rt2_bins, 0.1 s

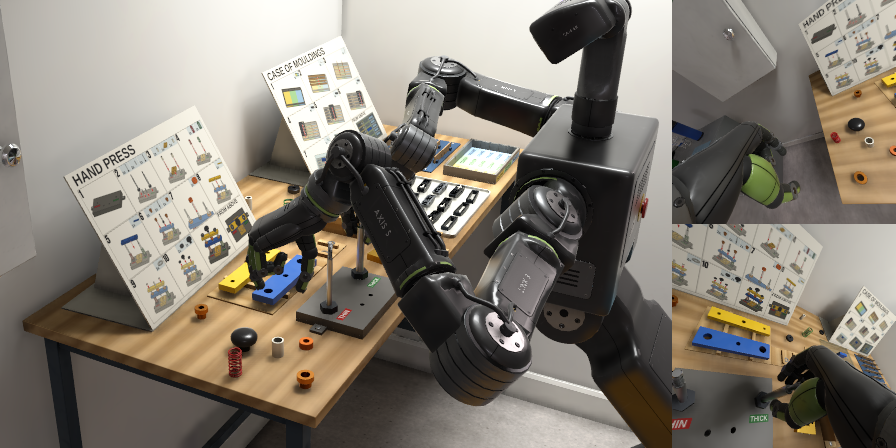R 400 18 118, 1 2 -100, 90 -43 0, 28, tips 15 26 124, 21 68 126, 4 69 125, -13 68 122, -27 70 109. L 343 420 231, 0 -1 -100, -94 -34 0, 26, tips 15 -18 124, 15 -75 125, 6 -43 74, -10 -40 66, -22 -39 60. Base. Camera -176 1340 828, 39 -81 -43, -90 -44 2

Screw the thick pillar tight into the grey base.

0 128 128 140 127 128 128 182 128 128 128 128 128 128 128 127 128 128 128 128 128 128 128 128 128 128 128 128 128 186 128 128 128 128 128 128 128 128 128 128 128 128 128 128 128 128 128 128
